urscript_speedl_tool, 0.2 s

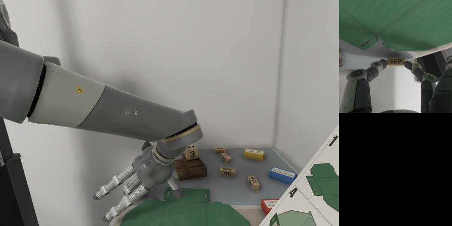R -108 354 508, -44 79 42, -73 -4 -68, 45, tips 0 -34 176, 30 126 156, 0 34 179, -30 126 156. Base. Camera 392, -2 24 97, 100 6 0

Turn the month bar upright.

speedl(in_tool([0.028, -0.005, 0.026, -0.02, -0.46, -0.08]), a=5)
rq_move(205)
set_thumb([0.000, 0.000, 0.000])
set_index([0.000, 0.000, 0.000])
set_middle([0.000, 0.000, 0.000])
set_ring([0.000, 0.000, 0.000])
set_base([0.000, 0.000, 0.00])
